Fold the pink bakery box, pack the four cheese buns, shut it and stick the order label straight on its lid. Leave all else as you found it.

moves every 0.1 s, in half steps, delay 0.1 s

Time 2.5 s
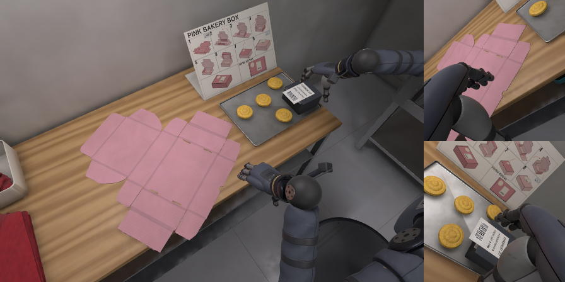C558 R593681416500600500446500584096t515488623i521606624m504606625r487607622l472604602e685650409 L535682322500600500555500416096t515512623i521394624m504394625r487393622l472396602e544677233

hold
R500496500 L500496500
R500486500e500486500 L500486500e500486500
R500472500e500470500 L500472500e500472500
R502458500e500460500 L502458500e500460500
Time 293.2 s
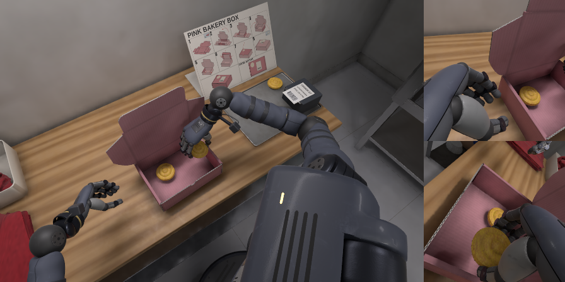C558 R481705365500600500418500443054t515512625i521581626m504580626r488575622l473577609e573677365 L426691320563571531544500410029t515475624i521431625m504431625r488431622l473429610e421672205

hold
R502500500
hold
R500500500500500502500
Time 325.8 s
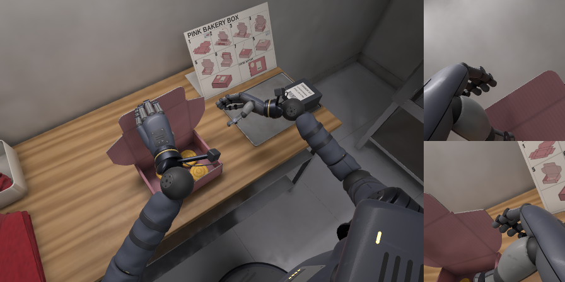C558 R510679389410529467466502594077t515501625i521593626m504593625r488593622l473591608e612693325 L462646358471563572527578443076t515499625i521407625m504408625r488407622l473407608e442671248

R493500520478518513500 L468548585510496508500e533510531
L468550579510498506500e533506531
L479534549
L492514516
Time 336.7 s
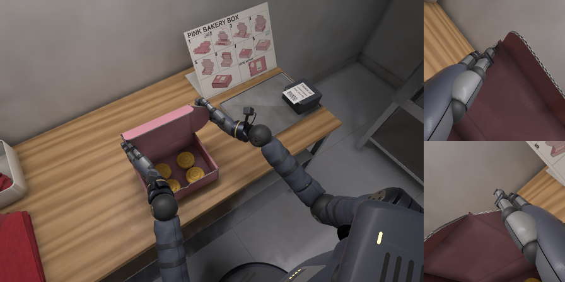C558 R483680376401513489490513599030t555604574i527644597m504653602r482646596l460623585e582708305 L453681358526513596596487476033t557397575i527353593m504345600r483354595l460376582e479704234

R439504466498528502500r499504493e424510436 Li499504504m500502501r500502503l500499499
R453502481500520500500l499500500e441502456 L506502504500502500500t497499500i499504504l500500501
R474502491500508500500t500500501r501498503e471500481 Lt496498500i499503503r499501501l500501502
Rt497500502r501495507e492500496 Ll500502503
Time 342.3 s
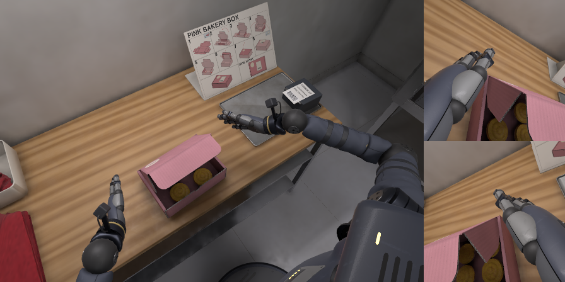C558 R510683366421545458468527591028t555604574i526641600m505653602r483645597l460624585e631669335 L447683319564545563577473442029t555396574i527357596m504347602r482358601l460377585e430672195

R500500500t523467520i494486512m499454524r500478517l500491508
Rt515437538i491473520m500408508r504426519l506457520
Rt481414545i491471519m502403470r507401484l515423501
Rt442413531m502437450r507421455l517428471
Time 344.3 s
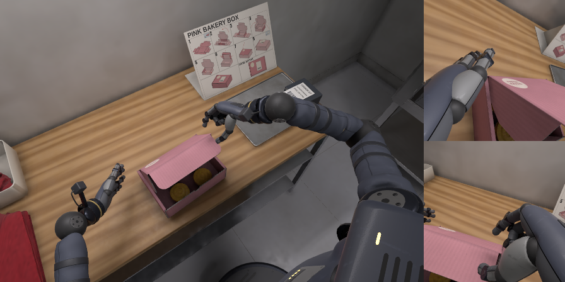C558 R498661357454587480440487579028t515517624i515577625m506544573r490540565l478539558e608662352 L438697332587537534547460422029t555396574i527357596m504347602r482358601l460377585e431674218

R421502454523494471500 L497528518500520500500
R410508445517500470500 L502528516500520500500
R406510439515504470500 L504530514500520500500
R406510439513504470500 L504530516500522500500
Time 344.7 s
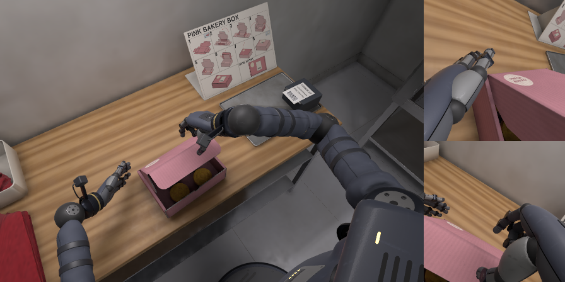C558 R481663347475597493434489574039t515510624i515584625m506544574r490540566l479539560e579660357 L438703335591536520534459415029t555396574i527357596m504347602r482358601l460377585e435674229

R406512439513504468500 L506528516500522502500
R412512443513504470500e369458460 L506526514500520502500
R445506464509502482500 L504518508
R480500487
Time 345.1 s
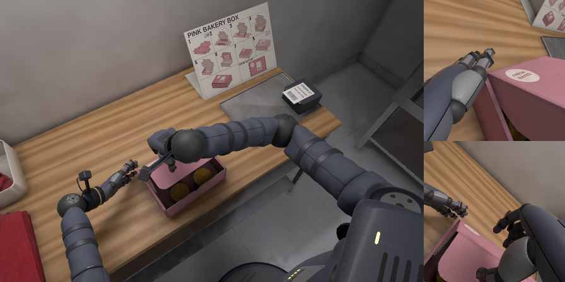C558 R462665335497600503435496576040t515510624i515584625m506544574r490540566l479539560e547653350 L439709337593536506521459411029t555396574i527357596m504347602r482358601l460377585e439670244

hold
hold
hold
hold
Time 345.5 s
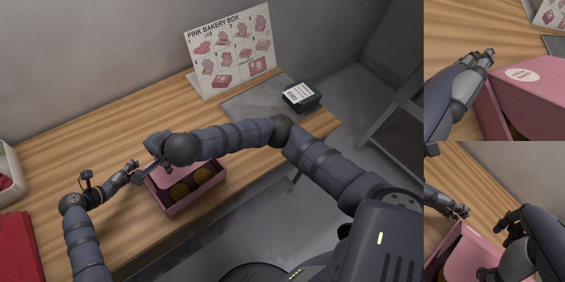C558 R462665334498600503435496576040t515510624i515584625m506544574r490540566l479539560e544651349 L439710338593536506522459411029t555396574i527357596m504347602r482358601l460377585e440669246

R498502500 L496500500
R498502502 L496500500500502500500
R500502502
hold
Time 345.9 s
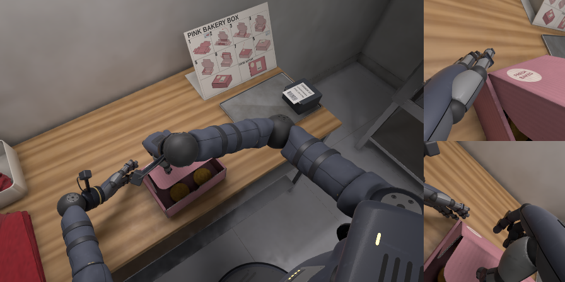C558 R461666335498600503435496576040t515510624i515584625m506544574r490540566l479539560e544651349 L439710338593536505521460411029t555396574i527357596m504347602r482358601l460377585e440668247

hold
hold
R498522502 L512502494
R498546502 L522504491
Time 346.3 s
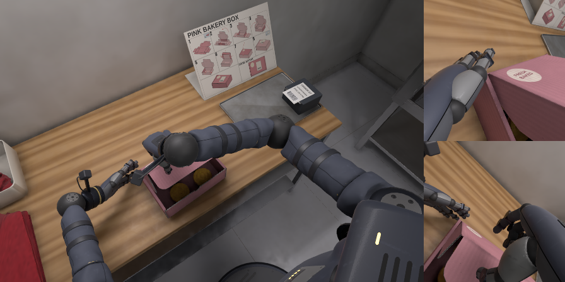C558 R461667335498600503435496576040t515510624i515584625m506544574r490540566l479539560e545652349 L440710337593536505521459411029t555396574i527357596m504347602r482358601l460377585e440669246

R506558492502500502500 L526506489
R517558478504500504500 L524506489
R523560469508500508500 L516504490
R525564467510500510500 L508500494
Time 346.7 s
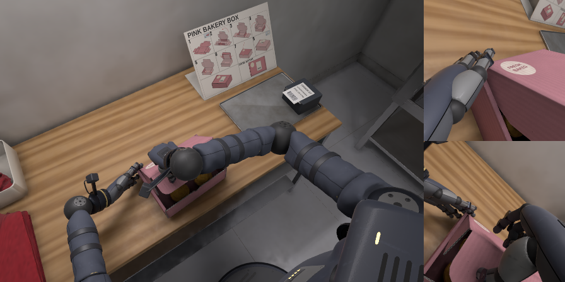C558 R464680331495600506435492575040t515509624i515584625m506544574r490540566l479539560e549661348 L444711335593536506521460411029t555396574i527357596m504347602r483356599l460377585e439674240

R521564475512500510500e528536497 L504500496
R510562486514500510500e524528497 L504500496r500498497
R500552502516500512500 L506500496
R490544516514500512500t500502500 L506500496
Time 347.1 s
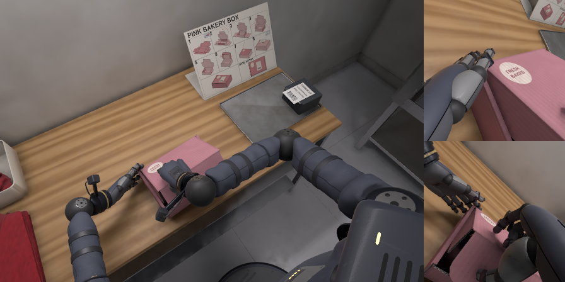C558 R466693328486598516436479574042t515507624i515584625m506544574r490540566l479539560e554668347 L445711334593537506521460411029t555396574i527357596m504347602r483355598l460377585e439674238

R481532525512500510500 L506500496r500499497
R479524529510500508500t501505500 L506500496r499499498
R485514524t501507501 Lr499500499
R494506512504500502500t501509501 Li499501502r499501499
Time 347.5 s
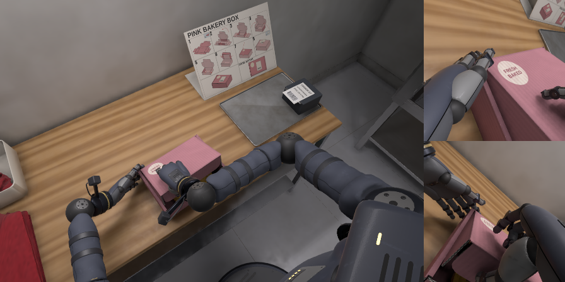C558 R463698332481596522437471572045t515504624i515584625m506544574r490540566l479539560e556670346 L445711334593537506521460411029t555396574i527356596m504347602r483353595l460377585e439675237

Rt501510501 Li499501502r499500498
Rt501511500 Lr499500497
Rt501511500 Lr499499497
Rt501511500 L502502498r499498495
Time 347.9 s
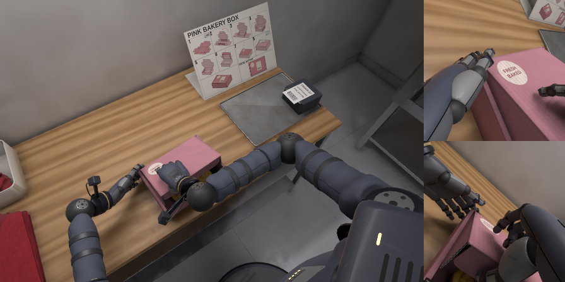C558 R462698333481596522437470572043t515507624i515584625m506544574r490540566l479539560e556670346 L445711334593537506521460411030t555396574i527355595m504347602r482353594l460377585e439675237

Rt501511500 Lr501501502
hold
Lr501502504
Rt501510500 Lr500502503
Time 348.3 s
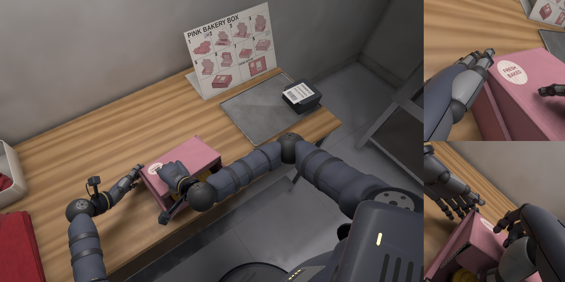C558 R463698333481596523437470572040t515509624i515584625m506544574r490540566l479539560e556670346 L445711333593536506521460411030t555396574i527355595m504347602r482353595l460377585e439675237

Li498503503
R500508504 Lr500502503
R502518500502502502500 Li498503504r500502503
R506526492t501507499 Li499503503
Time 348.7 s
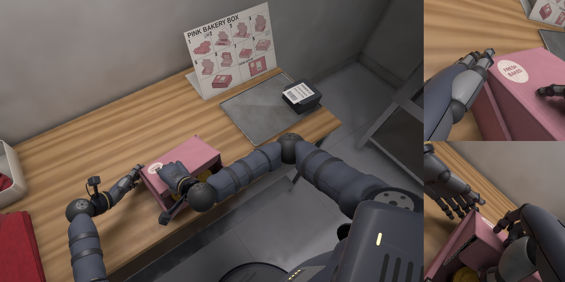C558 R463700333480595523438470572037t515512625i515584625m506544574r490540566l479539560e557671346 L445711334593537506521460411030t555396574i527356596m504347602r482353596l460377585e439675237

R512530484498500500500t501506499 Lr500501501
R515524480490500492500t501504499e502506498 Lr500502502
R515516480482500483500i500496500e492498500 Li499502503
R508512484475500477500t501503500i500492501e488494500 Li498503503
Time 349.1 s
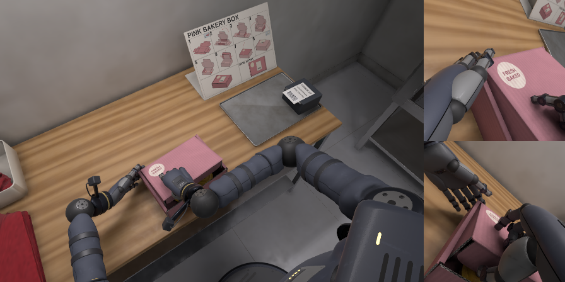C558 R465704329483597520437474573041t516512624i515591625m506544574r490540566l479539560e558673345 L445711333593537506521460411029t555396574i527358598m504347602r482354597l460377585e439675237

R506512490471500475500t500505500i500494501 Li499501502r500502502
R502516494469500473500t499508500i501489501m500500499r500500499l500500499 Li499500500r500501500
R500524498469500471500t500513499i502484501m500500497r500500497l500500497 Lr500500499
R498522500477500479500t500513499i502483501 L500500500i499499499r500499499
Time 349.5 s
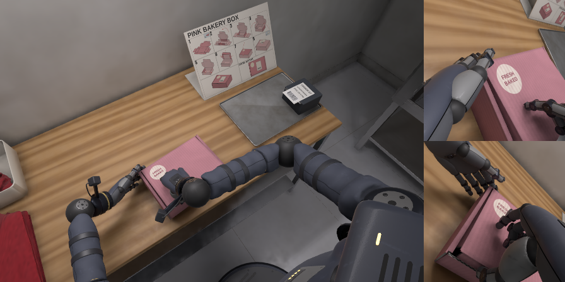C558 R467707327502600498435503576037t515515624i514588625m506544573r490540565l479539559e554672344 L445711333593536505521460411029t555396574i526358599m504347602r482356598l460377585e439675237

R498510502488500490500t500506499i501488500m500500497r500500497 L498498500
R502490498t499489501i500501500m500500503r500500502l500500502 L488488500i500499499
R504466496r500500502l500500502 L474478499i500499499
R512450514502498504500m500500503 L470470493502500504500i501499499e482478491
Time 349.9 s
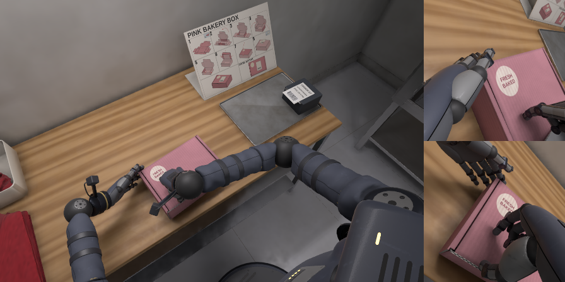C558 R467705327507600493435510576035t515513624i515582625m506544574r490540564l479539558e553670344 L443709333593536505521459411029t555396574i526357598m504347602r482355597l460377585e438673238

R531454539506496510500r500500502l500500501 L479470479506500514500
R550462559510496514500e575480540 L489472468509498522500
R558464570512496516500r500500501 L499474458511500528500
R560466570513494518500 L501474454513500530500
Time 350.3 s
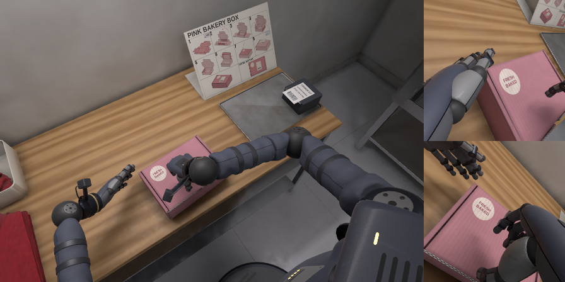C558 R476696338497600500433498574040t515509625i515584625m506544574r490540566l478539559e567666352 L439703327587549508527469409030t555396574i527356597m504347602r482355597l460377585e432672226

R560470568513494518500 L503476454513500530500
R560470566513494518500 L503476452513500530500
R562470566511496518500 L503476452515500532500
R562470568513496518500e610468505 L503476454515500532500
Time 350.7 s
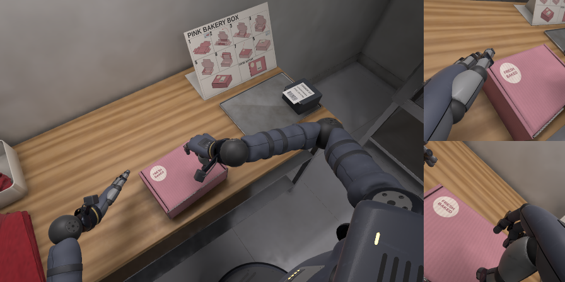C558 R488690353483598509431482570040t515509625i515584625m506544574r490540566l478539559e590663356 L439699317572568515533485407030t555396574i527356597m504347602r482355597l460377585e428670209

R562470568513494518500 L505476454513500530500
R562470566513494518500 L505476454513500530500
R562470566514496516500 L503478452513500530500
R545478549510496512500 L503482464509500522500
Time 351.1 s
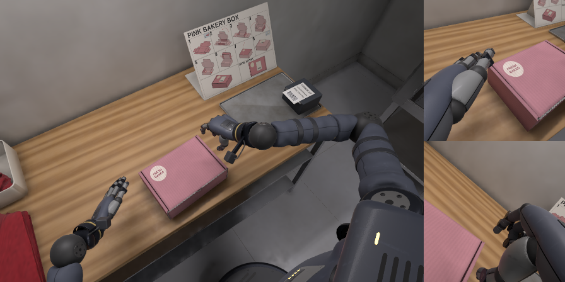C558 R501683368469594518432465565040t515509625i515584625m506544574r490540566l478539559e613655354 L439694307554581523534503406030t555396574i527356597m504347602r482355597l460377585e427666194

R519490523504498506500 L502492484504500510500
hold
hold
hold
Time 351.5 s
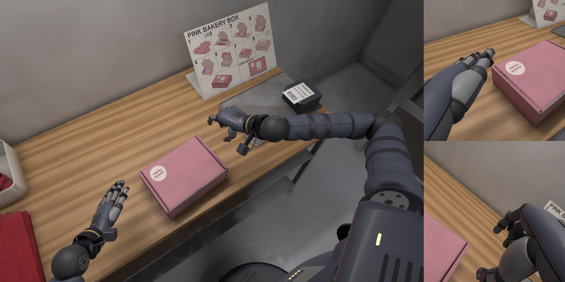C558 R504681371467592519432462563040t515509625i515584625m506544574r490540566l478539559e617653353 L439693305550583524534506406030t555396574i527356597m504347602r482355597l460377585e427665191

hold
hold
R502500498 L502498500
R502500500 L502498500
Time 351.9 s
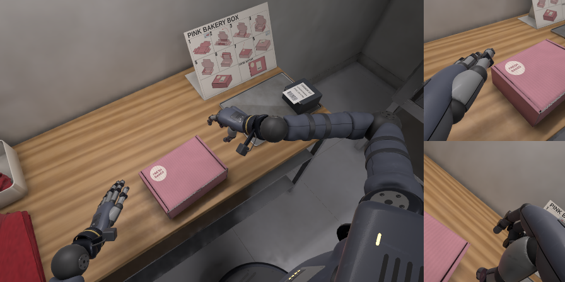C558 R504681371467592519432462563040t515509625i515584625m506544574r490540566l478539559e617653353 L440693305550583524534506406030t555396574i527356597m504347602r482355597l460377585e427665192

hold
hold
hold
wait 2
R500500500498498502500
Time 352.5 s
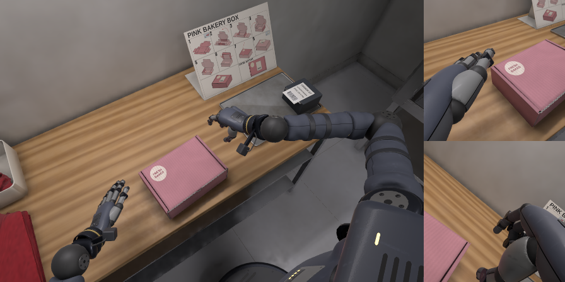C558 R504681371467592519432462563040t515509625i515584625m506544574r490540566l478539559e617653352 L440693305550583524534506406030t555396574i527356597m504347602r482355597l460377585e427665191

R500502502498496502500e504508494
R500502504498494502500e506518490 L502500500
R500502506498492504500e506522488
R502502510498492504500e508526486
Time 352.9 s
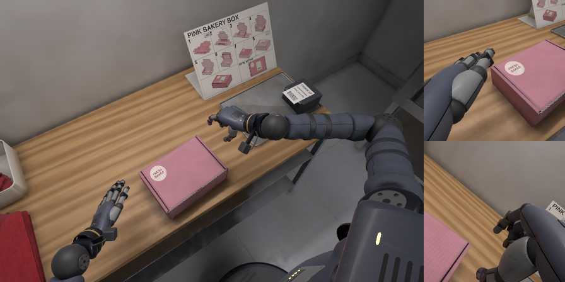C558 R504682372464592516430462561040t515509625i515584625m506544574r490540566l478539559e619656351 L440693305550583524534506406030t555396574i527356597m504347602r482355597l460377585e427665191

R506502516500492506500e513530480
R511502520500492508500e517532476
R517502525500494510500e521532473
R525500531502496510500e523532471
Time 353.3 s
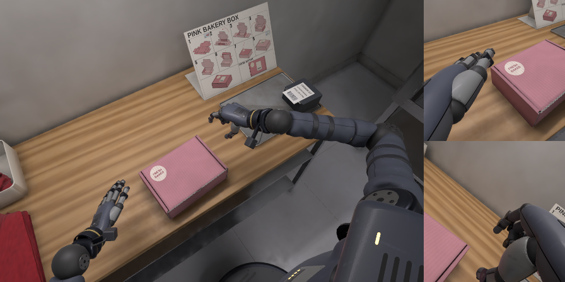C558 R505682375460590514429459558040t515509625i515584625m506544574r490540566l478539559e621660347 L440693305550583524534506406030t555396574i527356597m504347602r482355597l460377585e427665191

R533500539504496510500e527532467
R541502545506500510500e529530463
R551500551508504512500e531526459
R560498556512506510500e533524457
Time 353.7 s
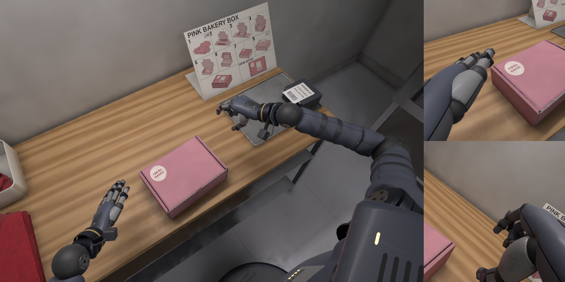C558 R514682386451586517433451555040t515509625i515584625m506544574r490540566l478539559e629668338 L440693306550583524534506406030t555396574i527356597m504347602r482355597l460377585e427665191

R570498558514508508500e533520457
R576498556514510508500e535516457
R580498554514512506500e533512459
R583496552516514504500e531508461
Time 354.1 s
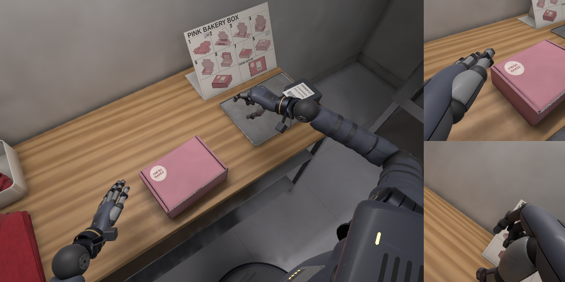C558 R528681397448581527439442554040t515509625i515584625m506544574r490540566l478539559e634671331 L440693305551583524534506406030t555396574i527356597m504347602r482355597l460377585e427665192

R581494546516514502500e527504463
R575494540514514500500e525502467
R567492534512512498500e521500473
R555494526510510498500e517500478
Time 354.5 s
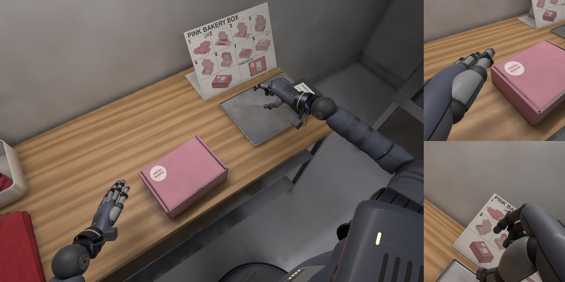C558 R547680408451576542446435553040t515509625i515584625m506544574r490540566l478539559e642671322 L440693305550583524534506406030t555396574i527356597m504347602r482355597l460377585e427665191

R541496519508508498500e512498484
R526498511e506500490
R512498504502502500500e502502494
hold
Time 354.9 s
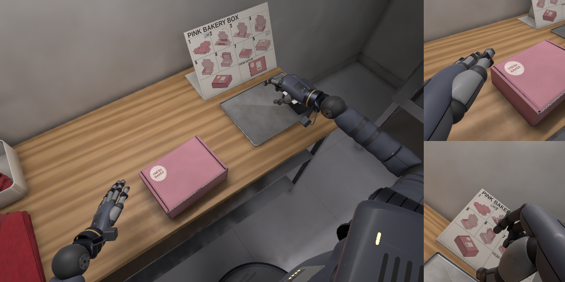C558 R553679411453575547447433553040t515509625i515584625m506544574r490540566l478539559e644671320 L440693305550583524534506406030t555396574i527356597m504347602r482355597l460377585e427665192

hold
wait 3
R498500500
hold
hold
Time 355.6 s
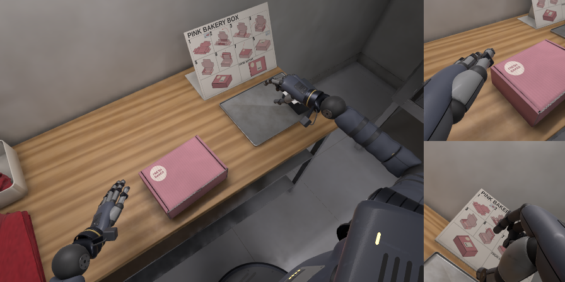C558 R553679411453574547447433553040t515509625i515584625m506544574r490540566l478539559e644671320 L440693305550583524534506406030t555396574i527356597m504347602r482355597l460377585e427665192

hold
B501500495
B505500480
R502500502 B510500462
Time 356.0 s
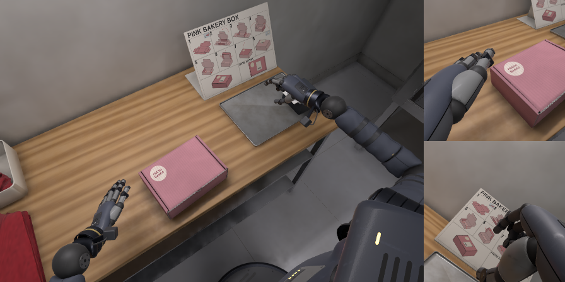C558 R557679411454574549449433554040t515509625i515584625m506544574r490540566l478539559e645671318 L441693308551583523532506406030t555396574i527356597m504347602r482355597l460377585e426665195

B514499447
L502502506 B516499441
R502502500 B515499442
R502498498 B513499451
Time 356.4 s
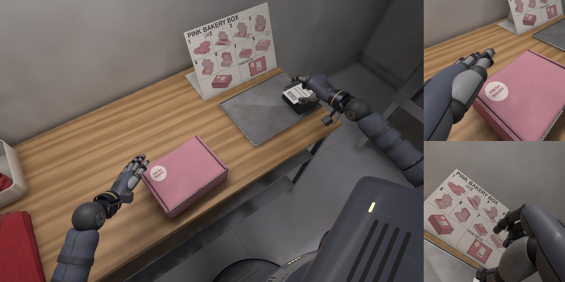C558 R584679414463574555459433562040t515509625i515584625m506544574r490540566l478539559e655671307 L453693332554583514516506401030t555396574i527356597m504347602r482355597l460377585e418665223

B510500464
R498498498 B505500482
hold
R496498498 L496498496
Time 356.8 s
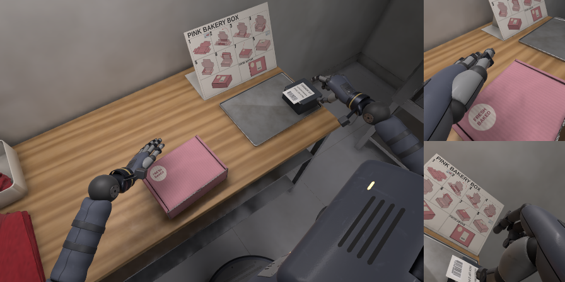C558 R594679414466574558463433564040t515509625i515584625m506544574r490540566l478539559e658671302 L458693341555583510509506401030t555396574i527356597m504347602r482355597l460377585e416665234

L498498496
hold
hold
hold
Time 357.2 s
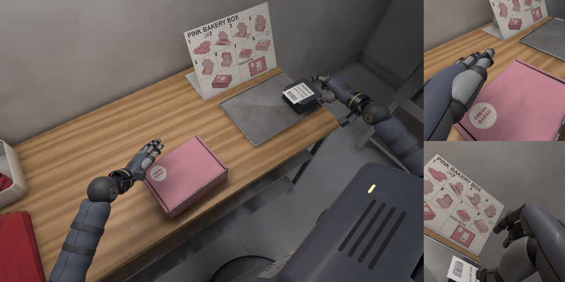C558 R594679414466574558463433564040t515509625i515584625m506544574r490540566l478539559e658671302 L458693340555583510509506401030t555396574i527356597m504347602r482355597l460377585e416665234

hold
R498534502t500501500i500498500
R496572508t500509500i500490500
R496590512t500511500i500488500
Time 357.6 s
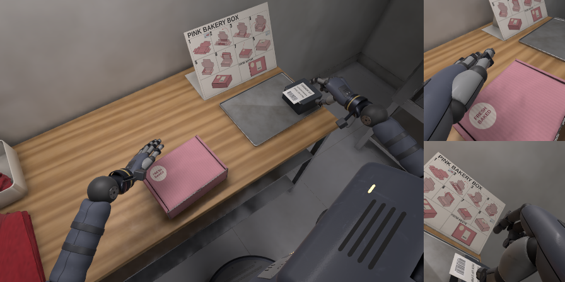C558 R594684414467574558463433564039t515510625i515583625m506544574r490540566l478539559e658672302 L458693340555583510509506401030t555396574i527356597m504347602r482355597l460377585e416665234

R496582510t500511500i500488500
R498550504t500510500i500494500
Rt500509500i500494500
R500500500t500503500i500495500
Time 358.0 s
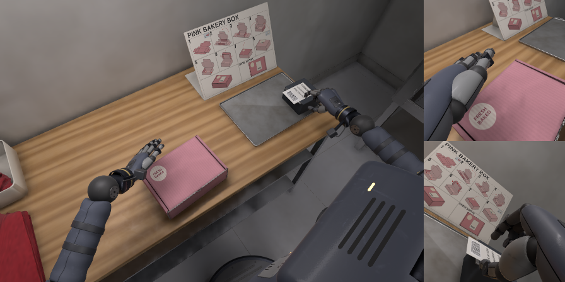C558 R593697416466574558463433564018t515524625i515570626m506544574r490540566l478539559e657673303 L458693340555583510509506401030t555396574i527356597m504347602r482355597l460377585e416665234

Ri500498500
R498504502502500500500t501507498i501492498m500500499r500500499
R494528508514500508500t500504499i500496499m500499500
R490554514526500515500t501509498i501492498m500500498r500500498l501500498
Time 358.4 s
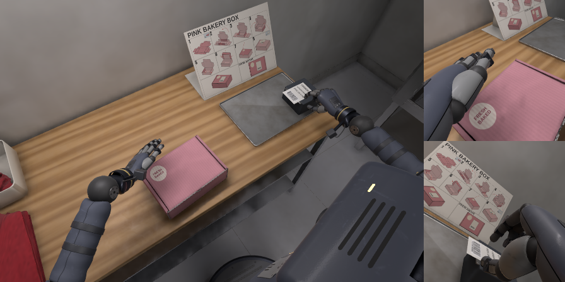C558 R592700416465571561464430561009t516529624i516563624m506543574r490540566l478539559e657673304 L458693340555583510509506401030t555396574i527356597m504347602r482355597l460377585e416665234

R489562524530502517500t500510497i501490497m500500497r500500497
R485554530526502515500t499497501i499503501m500500501r500500501l500500501
R479534533516500508500t499494502i499507502m500500502
R475516535508498504500r500500502
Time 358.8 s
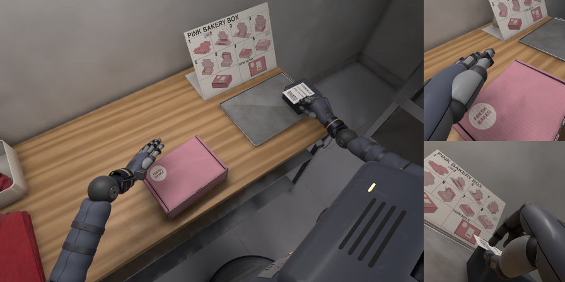C558 R589710423459555572472417548007t515531624i515563625m506543574r490540565l479539559e651675313 L458693341555583510509506401030t555396574i527356597m504347602r482355597l460377585e416665234

R477504535
R481500531
R489500520
hold
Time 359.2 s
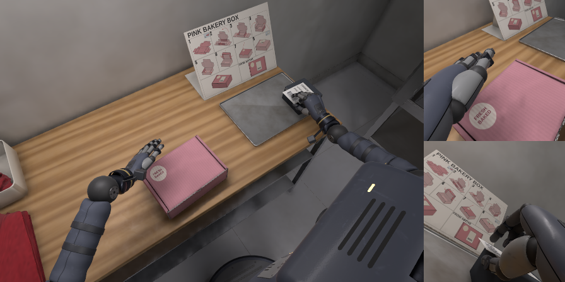C558 R585711429458554573473416547012t515528625i515566625m506544574r490540566l478539560e646677318 L458693340555583510509506401030t555396574i527356597m504347602r482355597l460377585e416665234

hold
hold
hold
Rt500506500i500496500
Rt500507500i500495500
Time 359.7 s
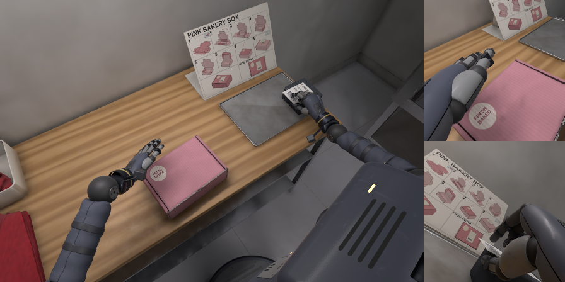C558 R585711429458554573473416547012t515528625i515566625m506544574r490540566l478539560e646677318 L458693340555583510509506401030t555396574i527356597m504347602r482355597l460377585e416665234

Ri500495500
Rt500506500i500495500
Rt500505500i500495500
Rt500505500i500495500
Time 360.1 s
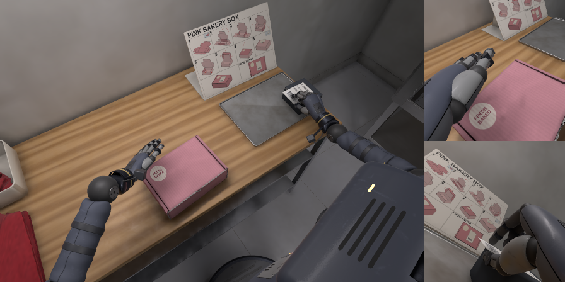C558 R585711429458554573473416547001t515536625i516560626m506543574r490540566l478539560e646677318 L458693340555583510509506401030t555396574i527356597m504347602r482355597l460377585e416665234

Rt500506500i501494500
Rt500505500i501494500
Rt500503499i500496499
Rt501506498i501494498m500500499r500500499l501500499
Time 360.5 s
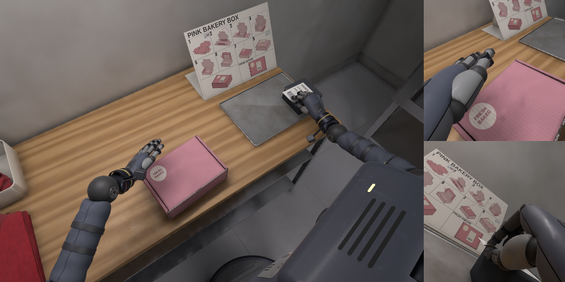C558 R585711429458554573473416547000t515541625i516555626m506543574r490540566l478539560e646677318 L458693340555583510509506401030t555396574i527356597m504347602r482355597l460377585e416665234

Rt501511496i502490496m500500497r500500497l501500497
Rt502514495i502490495
R500502500t501514495m500500497r500500497
Rm500500497r500500497l501500497
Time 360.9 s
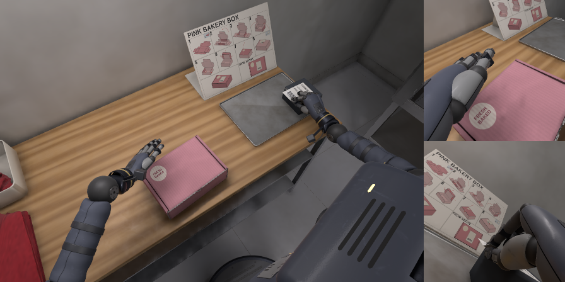C558 R585711430458554573473416547000t515542624i517553626m506544571r490540563l479539557e646677318 L458693340555583510509506401030t555396574i527356597m504347602r482355597l460377585e416665234

Rt501510496m500500497e492516490
Rt501508497m500500497r500500497e487530480
Ri502488496m500500497r500500497l500500498e483534479
Rm500500497l500500498e483530481
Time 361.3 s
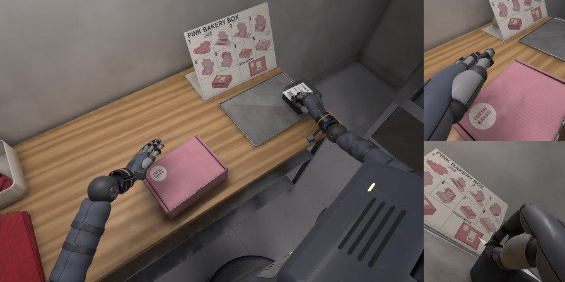C558 R585711430458554573473416547000t515544624i516554625m506544568r491540560l479539555e643682315 L458693340555583510509506401030t555396574i527356597m504347602r482355597l460377585e416665234

Re480528483
Rm500500497r499501498l500501498e480526483
Re480524485
Re482522487
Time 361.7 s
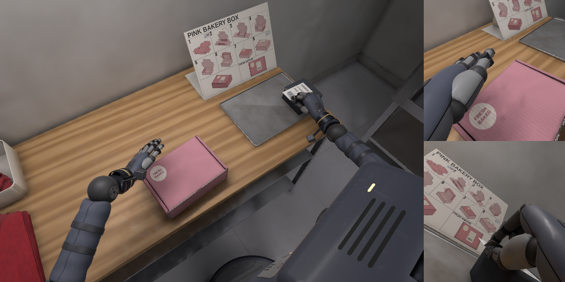C558 R585711430458554573473416547000t515543624i517554626m506544565r490540558l479540552e639687312 L458693340555583510509506401030t555396574i527356597m504347602r482355597l460377585e416665234

Rt501509497i502488495m500501499r500502499l500501499e482522487
Re480520489
Re478520489
Re478520489
